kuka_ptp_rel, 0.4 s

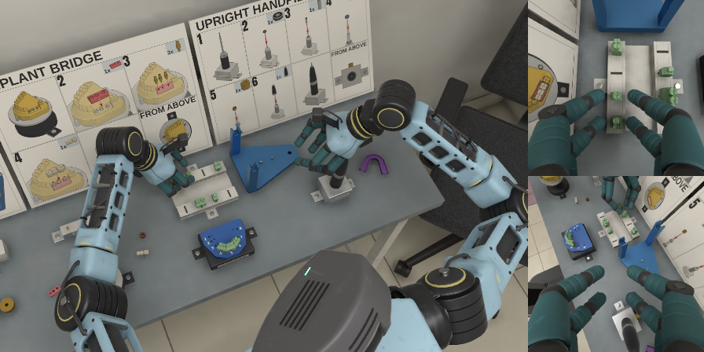R joints 41 62 -25 119 93 -84 70, 458 -196 1001, 24 52 -82, 91 -42 0, 24, tips 19 -20 131, 19 20 131, -19 20 131, -19 -20 131. L joints 60 13 -50 57 72 -83 31, 589 32 844, 0 -47 -88, -100 0 0, 25, tips 19 20 131, 19 -20 131, -19 -20 131, -19 20 131. Torso joints 650. Base. Camera -30 177 2032, 41 -23 -88, -40 -92 6

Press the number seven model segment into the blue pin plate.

R: GRIP(24.3)
L: PTP_REL {A1 -0.18, A2 0.14, A3 0.01, A4 0.36, A5 -0.03, A6 0.00, A7 0.14}
L: GRIP(24.4)
L: SET_middle({middle_x 0.0, middle_y 3.4, middle_z 0.2})
L: SET_ring({ring_x 0.0, ring_y -3.9, ring_z 0.6})
